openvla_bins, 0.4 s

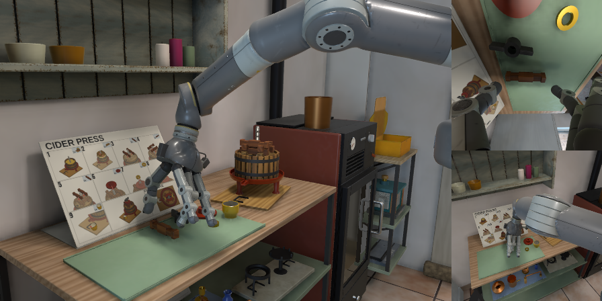R -143 143 875, -25 96 -9, 73 12 -67, 101, tips 0 -63 176, 30 123 158, 0 61 178, -30 125 157. Camera 381, 0 -98 -20

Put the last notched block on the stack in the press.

128 148 132 128 130 128 150 128 132 128 128 128 128 128 122 128 128 128 128
